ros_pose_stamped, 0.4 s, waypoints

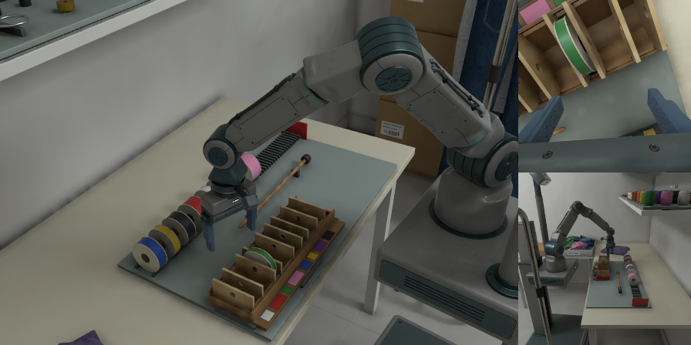R 445 351 130, 0 0 -100, 26 96 0, 96. Base. Camera -146 1001 897, 51 -65 -57, -79 -61 -2
pose: {position: {x: 0.4448, y: 0.3514, z: 0.1304}, orientation: {x: -0.133, y: -0.991, z: 0.000, w: 0.001}}
gripper: {position: 0.0962}
base: {forward: 0.0000, left: 0.0000, turn_left: 0.000}

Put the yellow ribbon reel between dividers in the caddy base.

pose: {position: {x: 0.5009, y: 0.3670, z: 0.1302}, orientation: {x: -0.351, y: -0.936, z: -0.002, w: 0.000}}
